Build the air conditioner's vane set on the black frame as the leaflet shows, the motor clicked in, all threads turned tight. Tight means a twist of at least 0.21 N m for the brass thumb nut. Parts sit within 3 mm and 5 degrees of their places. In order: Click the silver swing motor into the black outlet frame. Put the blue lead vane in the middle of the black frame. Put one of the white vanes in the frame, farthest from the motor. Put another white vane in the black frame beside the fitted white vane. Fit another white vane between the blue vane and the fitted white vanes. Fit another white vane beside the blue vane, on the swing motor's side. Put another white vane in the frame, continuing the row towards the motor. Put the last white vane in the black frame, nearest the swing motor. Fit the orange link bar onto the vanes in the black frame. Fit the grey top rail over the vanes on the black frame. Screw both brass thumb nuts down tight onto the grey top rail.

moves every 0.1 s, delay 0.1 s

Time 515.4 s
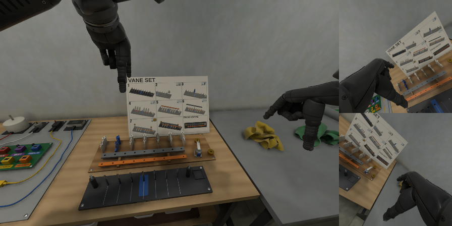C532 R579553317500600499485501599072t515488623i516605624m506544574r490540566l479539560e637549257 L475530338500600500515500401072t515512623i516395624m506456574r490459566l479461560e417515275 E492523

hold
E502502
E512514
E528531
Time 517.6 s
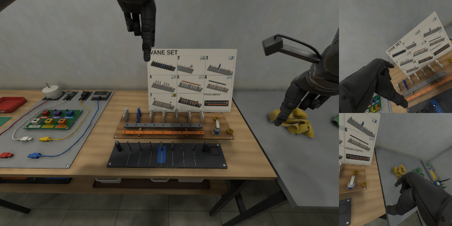C541 R578563319500600499575501566038t515508624i515577625m506544574r490540566l479539560e624527265 L491527342500600500500500400072t515512623i516395624m506456574r490459566l479461560e425512289 E500532

R483516516500534500500t500504500i500494499l500500499e461466527
R482516516500534500500t501520497i503476495m500500498r500501498l500500498e457468526
R482516516500534500500t500501500i500499500m501500500r500501500l500500499e454471524
R482516515500534500500t500505499i500499500m500500501e453477523
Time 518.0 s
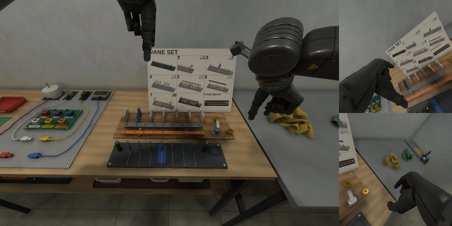C541 R571570326500600499598500520016t516523624i517563623m506544573r490540565l479539559e606513276 L491527342500600500500500400072t515512623i516395624m506456574r490459566l479461560e425511288 E500532

R482515515501534500500t499495501i498513502m500500501r500500501l500500501e457491525
R482515516501533500500e462505528
R483517516500533500500
R483517516500534500500
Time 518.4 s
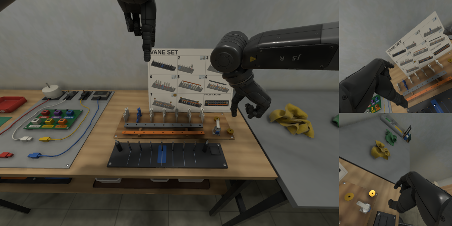C541 R565577332500600500597500476023t515520624i515573625m506544574r490541566l479539559e593512284 L491527342500600500500500400072t515512623i516395624m506456574r490459566l479461560e425511289 E500532

R483517515501534500500
R484516514501532500500
R487519512500526500500
R491522508500519500500
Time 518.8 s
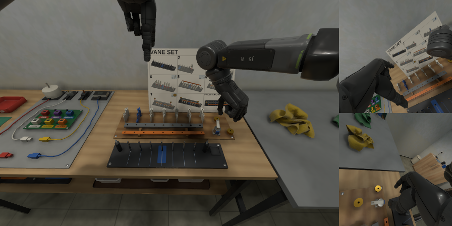C541 R557585340500600500570499428024t515520624i515574625m506544574r490540566l478539560e579523296 L491527342500600500500500400072t515512623i516395624m506456574r490459566l479461560e425511288 E500532

R495521504501510501500
R498516501
R500509499
R500502499500500500500
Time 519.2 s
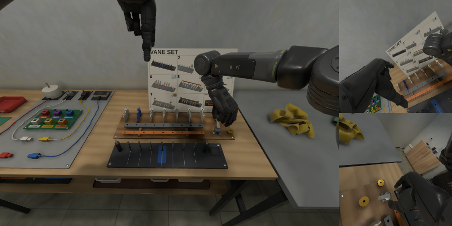C541 R555594342500600500560500420024t515520624i515574625m506544574r490540566l478539560e578527299 L491527342500600500500500400072t515512623i516395624m506456574r490459566l479461560e425511288 E500532

R500499499
hold
hold
hold
hold
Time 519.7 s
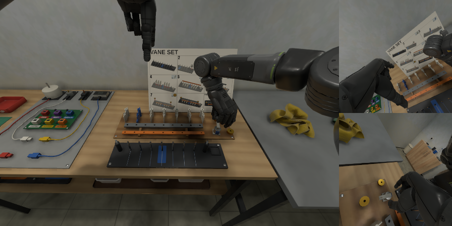C541 R555594342500600500560500420024t515520624i515574625m506544574r490540566l478539560e578528299 L491527342500600500500500400072t515512623i516395624m506456574r490459566l479461560e425511288 E500532

hold
hold
R500498498
hold
R500498498
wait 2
R500505498
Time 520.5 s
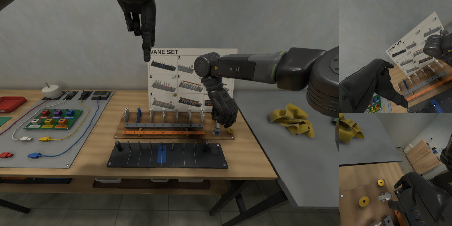C541 R555594342500600500560500420024t515520624i515574625m506544574r490540566l478539560e578528299 L491527342500600500500500400072t515512623i516395624m506456574r490459566l479461560e425511288 E500532

R500513498
R500519498501501499500e499507502
R500521498t500504500i500498500e498508503
R500517498t500506500i500496500e498509504
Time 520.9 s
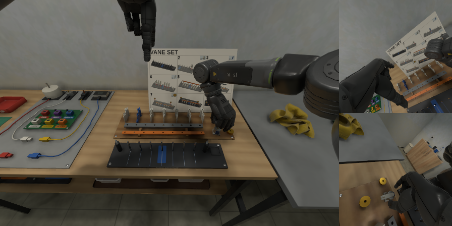C541 R555602341501600501559500419024t515520624i515574625m506544574r490540566l478539560e578531300 L491527342500600500500500400072t515512623i516395624m506456574r490459566l479461560e425511288 E500532

R500513499t500506500e498508503
R500507499t500505500i500496500
Rt500504500i500496500
Rt500504500i500496500
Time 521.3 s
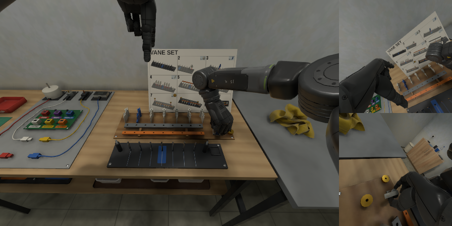C541 R555606341501600500559500419015t515527624i515570625m506543574r490540566l478539560e578533301 L491527342500600500500500400072t515512623i516395624m506456574r490459566l479461560e425511288 E500532

Rt500504500i500496500
Rt500499500i499500500
Rt500504499i500496499m500500499r500500499
R500497499t501509497i501491497m500500497r500500497l500500497 Lt500497501i500502501
R500489499t501513496i502488497l501500497 L499502500500502500500t500492501i500508501
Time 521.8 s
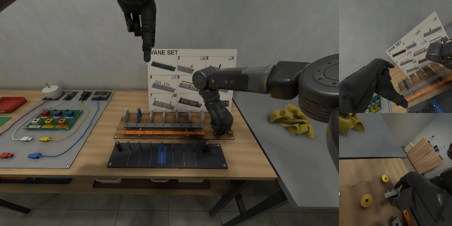C541 R555606341501600500559500419013t515528624i515568625m506544574r490540566l478539559e578532301 L491527342500600500500500400072t515512623i516395624m506456574r490459566l479461560e425511288 E500532

R499479498500499500500m500500497r500500497 L497506501501505501500t500489501i500511501
R498475495500493500500m500500497r500500497l501501498 L496510502502507501500t500489501i500512501
R497477492500486500500t501511497i502488497m500500497l501501498 L495512502502509500500t499488500i499513500
R497485493500477500500m500500497r500500497l500500498 L494514503502510501500t499488500i499513500
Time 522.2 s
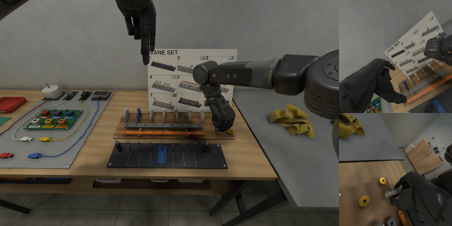C541 R554598340500600500565500424011t515530624i515567625m506544570r490540562l479540556e579527298 L490531343499600501492501400053t515500625i516407625m506456574r490459566l479461560e421515289 E500532

R498492493500470500500i501488497m500500497r500500497l500500498 L493517505502512501500t500489500i500512500
R498496493500467500500e505486492 L492520506502514501500t500489500i500512500
R498497493500466500500m500500497r500501497l500501498e507486491 L491522506503515502500t500490500i500512500
R498498493500467499500e509490492 L491522506503515502500t500491500i500512500
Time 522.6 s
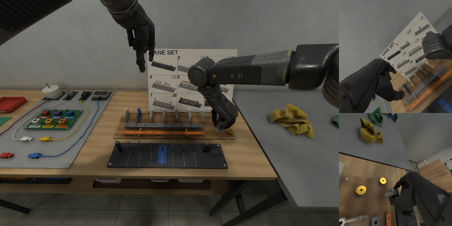C541 R553595337500600501591500459011t515530624i515567625m506544566r490540559l479540554e582520294 L487539346498600505474504404032t515487625i515423625m506456574r490459566l479461560e413523290 E500532

R498498492500466500500e511490491 L491522506503516501500t500491500i500512500
R498499491500466500500m500501498r500501499l500501498 L492523507503516501500t500490500i500510500
R497498491500466500500 L492523507503516501500t500489500i500506500
R497499491500467500500 L491523507503516502500t501496499i501506499
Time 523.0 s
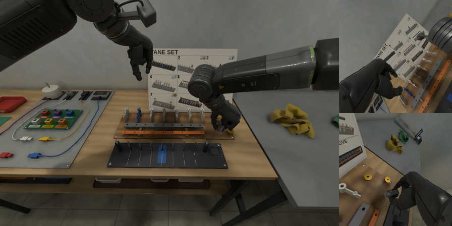C541 R553595334500600500600500510011t515530624i515567625m506544564r490542557l478541552e588516290 L483549350497599510451507413014t515475625i515437626m506456574r490459566l479461560e406532290 E500532

R498499491500467500500r499501499 L491523506503515502500t502479493i504523491m500500498r500500498l500500498
R498499491500467500500 L491522506503515501500t500497500i500501500m501500500r500501500l501500500
R498498491500467500500e522497485 L492522507503516501500t501488497i502509497m500500499r500500499l500500499e489517497
R497499491500466500500e524499484 L491523507502516502500t502487496i502509496m500500497r500500497l501500497
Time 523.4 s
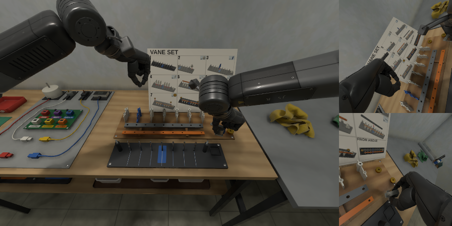C541 R551595331500600500582500557011t515530624i515567625m506545563r490542556l478542551e597515284 L479559353498599515432510427000t515464623i517448623m507456573r490460565l479461559e401541289 E500532

R498499491500466500500e527502483 L491523507503515502500t500502501i499496501m500500501r500500501l500500501
R498499491500467500500e529505482 L491523507503516501500t499507502i498490503
R498499492500467500500e529508481 L491522506503516501500t499507502i498490503r500500502l500500502
R497499492500467500500e533518482 L491523507503516502500
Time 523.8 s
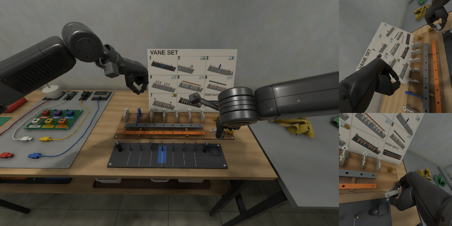C541 R550595327500600500544500590011t515530624i515567625m506545563r490543556l478542551e609517277 L475570357500598519417510446000t515465623i516443625m507457574r490460566l479461559e397548288 E500532

R498498491500466501500e535525480 L492523507503516502500
R498499491500466500500 L492522507503516501500
R498500491500466500500 L491523506503516502500
R498500492500466500500 L490522506503515502500
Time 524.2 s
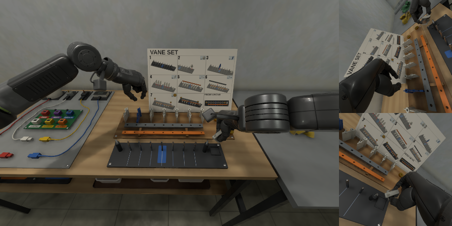C541 R549595324500600500494500600011t515530624i515567625m506545563r490543556l478542551e622526268 L471580360502597523406510468004t515467624i516439625m507456575r490460566l479461559e397556288 E500532

R498500492500467500500 L491520506502514501500
R498500493500466500500e515520487 L494518505502512501500
R498501493500467500500 L496516503502510501500
R498505493500471500500 L497514501501506501500
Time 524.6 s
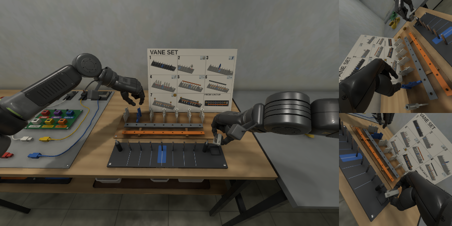C541 R548595321501600499452501588011t515530624i515567625m506545563r490543556l478542551e628531263 L469588363505597526401509485004t515467624i516439625m507456575r490460566l479461559e398560289 E500532

R498508493500478500500 L497510500
R498512494500487500500 L498508500
R499514497 L499506500
R500510498
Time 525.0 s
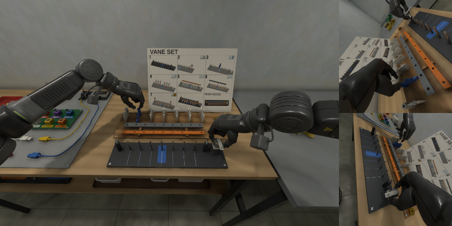C541 R547599319500600499426501567011t515530624i515567625m506545563r490543556l478542551e630537262 L468594364506596526401508491004t515467624i516439625m507456575r490460566l479461559e399563289 E500532

hold
hold
hold
hold
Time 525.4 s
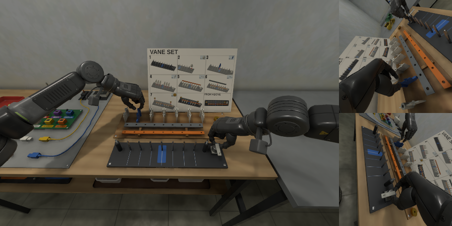C541 R547601319500600500426500567002t514535622i516561623m506545563r490543556l478542551e630537262 L468595364505596526401508491004t515467624i516439625m507456575r490460566l479461559e399563289 E500532

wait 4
L499498498
hold
hold
hold
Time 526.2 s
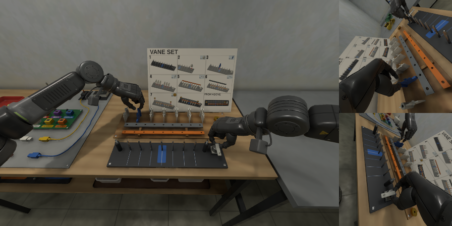C541 R547601319500600500426500567002t514535622i516561623m506545563r490543556l478542551e630537262 L468594363505596526401508490004t515467624i516439625m507456575r490460566l479461559e398563289 E500532

R499501498t502504499i501496499m500500501l500500501
R499500498t502497501i500503501m500498503r500499502l500500503
Rt501488502i499510502m500499506r500498505l501498507
Rt501485502i499512502m500499510r500498509l501498504
Rt501484502i499512501l500499503
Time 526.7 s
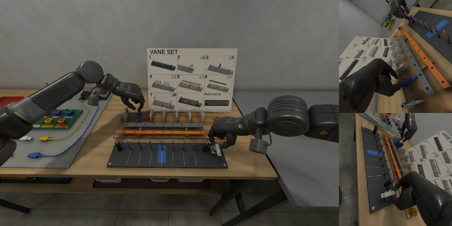C541 R547601319500600500426500567009t514531623i516566625m507543567r490541560l478540555e630537262 L468594363505596526401508490004t515467624i516439625m507456575r490460566l479461559e398563289 E500532

R500499499t501490501i500505500l500500502 L500498499
Rt501497500r500500502
Rt500501500m500501501
R500500499t500507500i500498500l501499502
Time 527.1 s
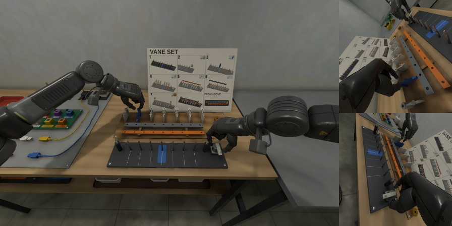C541 R547601319500600499426501567025t515519624i515574625m507543574r490540566l478540558e630537262 L468594363505596526401508490004t515467624i516439625m507456575r490460566l479461559e398563289 E500532

R500505499501500500500i500495500
R500510499
R500508500t500505500i500495500
R500503500500501500500t500504500i500495500
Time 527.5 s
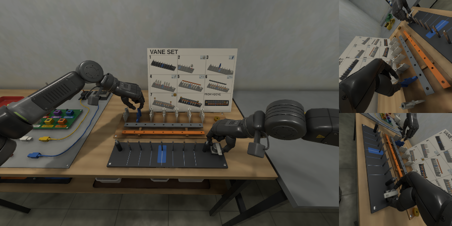C541 R547604319500600500426500567017t515525625i515570625m507544574r490540566l479539559e630538262 L468594363505596526401508490004t515467624i516439625m507456575r490460566l479461559e398563289 E500532

Rt500504500
Rt500499500i500495500
Rt500504499i500497499
Rt501509498i501493498m500500498r500500498l500500499
R500500499t501515496i502489497m500500497r500500497l501500497
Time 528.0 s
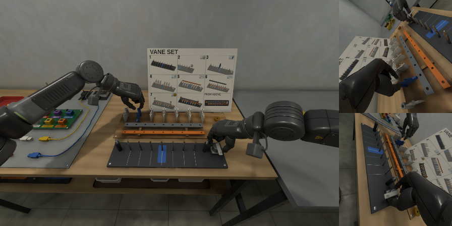C541 R547604319500600500426500568013t515527625i515566625m507544574r490540566l479539559e630538262 L468594363505596526401508490004t515467624i516439625m507456575r490460566l479461559e398563289 E500532

R500502499t502520493i503482494
R500504499t501520494m500500497r500500497l501501497
R499505499i502481494m500500497r500500497l501501497
R500507499m500500497
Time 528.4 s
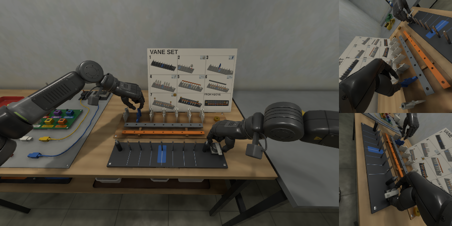C541 R547605319500600501427500568011t515528624i516565625m507544570r490540562l479540555e630539263 L468594364505596526401508490004t515467624i516439625m507456575r490460566l479461559e398563289 E500532

R500509499t502520494m500500497r500500497l500500498
R500511499m500500497r500501497l500500498
R500513499
R501514499m500500497r500501498l500501498
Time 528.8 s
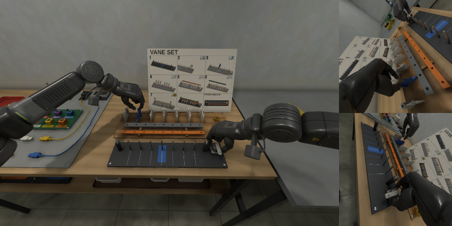C541 R547606320500600501427499568012t515527624i515564625m507544567r490540559l479540553e630539264 L468594364505596526401508490004t515467624i516439625m507456575r490460566l479461559e399563290 E500532

R501515498e499503503
R500500500500500500500m500500497r500501498
R500499499499500499500 L500500501
Rm500501498r500501499l500501499
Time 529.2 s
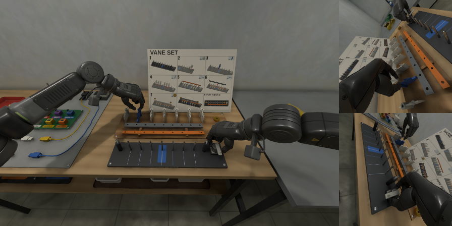C541 R547606320500600501427499568012t515527624i515563625m507544564r490541557l478541552e630539263 L468595364505596526401508490004t515467624i516439625m507456575r490460566l479461559e399563289 E500532

hold
Rr499501499
R500501499
hold
R500499498
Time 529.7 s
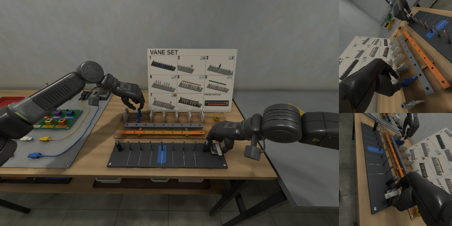C541 R547606319500600501427499568012t515527624i515564625m507545562r490542556l478542551e630539263 L468594364505596526401508490004t515467624i516439625m507456575r490460566l479461559e399563289 E500532

R500498498
R500497499
R500496499
R500495499
R500494499
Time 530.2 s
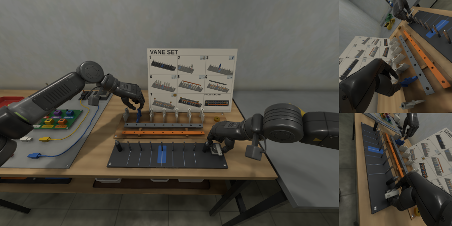C541 R547605319500600501427500568012t515528624i515564625m507545562r490542556l478542551e630539262 L468594363505596526401508490004t515467624i516439625m507456575r490460566l479461559e398563289 E500532

R500493499
R499492499t501520494i503481493r500501500
R500499499
hold
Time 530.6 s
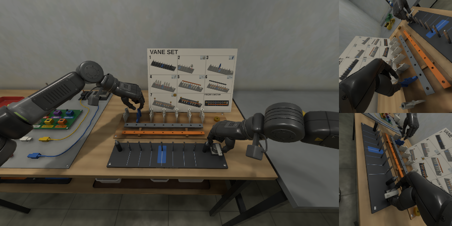C541 R547605319500600501427500568012t515528624i515565625m507545562r490543556l478542551e630539262 L468594363505596526401508490004t515467624i516439625m507456575r490460566l479461559e398563288 E500532

hold
hold
hold
L500499499
Rt500517495i503482494
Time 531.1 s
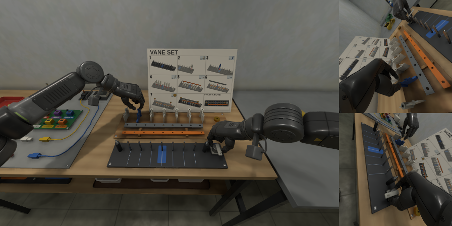C541 R547605319500600501427500568012t515528624i515565625m507545562r490543556l478542551e630539262 L468595364505596526401508490004t515467624i516439625m507456575r490460566l479461559e399563289 E500532

Rt500508498i501492498 L499505499
Rt500499500i500501500 L499514499i500501500
R500500499 L499519499t500496500i500504500
Rt500498500i500501500 L499518499i500505500
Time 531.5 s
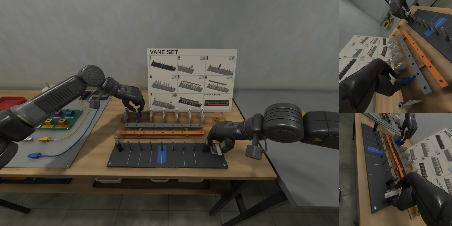C541 R547605319500600501427500568014t515527624i515567625m507545562r490543556l478542551e630539262 L467599364505596526401508491004t515467624i516440625m507456575r490460566l479461559e398565289 E500532

Rt500498500i500502500 L499511499i500505500
Rt500496500i500504500 L500504499500501500500t500497500i501505500
Rt500495500i500506500m500499505r500498503l500498504 L500500499t500497500i501505500
Ri500503500m500498507r500497504l500499503 Lt500497501i501505500
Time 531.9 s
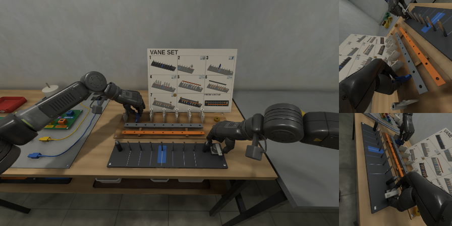C541 R547605319500600501427500568020t515523624i515571625m507545563r490543557l478541551e630539262 L467603364506596526401508491000t515463624i517446626m507456575r490460566l479461559e398568288 E500532

Rt500498500m499499508r500498506l501498506 Lt500499500i500502499
Rm499500506r500499503 Lt500497499i500505498m500500499
Rm500500505r500500502l500500503 Lt501492497i501508497m500500497r500500497l500500498
Rm500500502r500500502l500500502 Lt502487495i502509496l501500497
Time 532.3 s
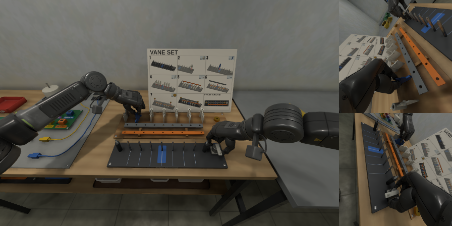C541 R547605319500600501427500568022t515521624i515572625m506543572r490540562l478539557e630539262 L467603364506596526401508491000t515463625i517450625m507456573r490460565l479461559e398568288 E500532

Rm500500502 Li501507497m500500497r500500497
R499499499r500500502l501499502 L499500499i501507497m500500497r500500497l501499497
Rr500500502l501500501 Lt502488496m500500497r500500497
Rr500500502l501500501 Lm500500497l500500498
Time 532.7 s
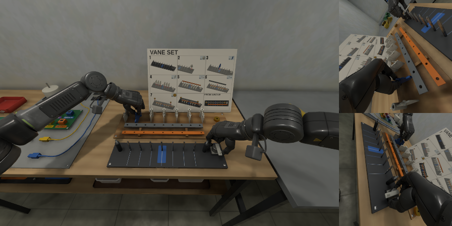C541 R547606319500600501427500568022t515521624i515572625m506543574r490540564l479539559e630539262 L467603364506596526401508491000t515463624i517450625m507456570r490460561l479460555e398568288 E500532

Rr500500502 Lm500500497r500500497l500500498
hold
R500496499 L499498499i501506497m500500497r500499497l500499498
R500487499 L499490499
R500475499 L499480499i501506497m500500497l500499498
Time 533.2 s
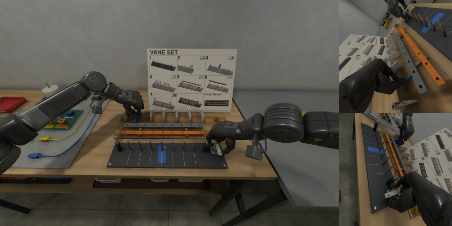C541 R547603319500600501427500568022t515521624i515572625m506543574r490540566l479539559e631539262 L467602364505597526401508491000t515463624i517450625m507456565r490459558l478459552e398567288 E500532

R502463499 L500468498
R508459497500502500500 L503463495i501506497m500499498r500499499l500499499e500482502
R519467495499508500500 L509466485
R529477494499514500500e511501474 L515474473
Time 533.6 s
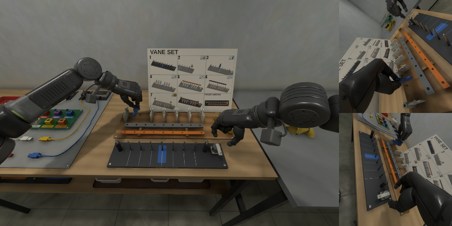C541 R552588318500600500430500572022t515521624i515572625m506543574r490540566l479539559e633537256 L469588361506596526401508491000t515463624i517451625m507455563r490458557l478458551e398560288 E500532

R535485493500518500500 L520485464r499499499
R538488492500519500500 L523495460
R539491491500518500500 L524499459
R540490492500518499500 L523499460
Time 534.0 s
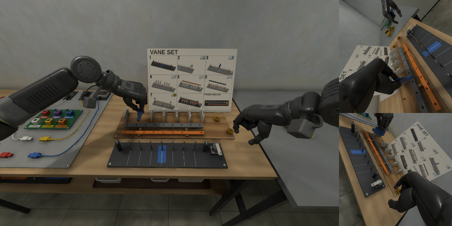C541 R568583315500600500452499588022t515521624i515572625m506543574r490540566l479539559e639543242 L478585345505596526401508491000t515463624i517451625m507455563r490458556l478458551e394559286 E500532

R539489493500518499500 L523499460e495495496
R539489492500518499500 L523499459e498494498
R539490492500518499500 L522499460e500495500
R538490492500518500500 L522499461
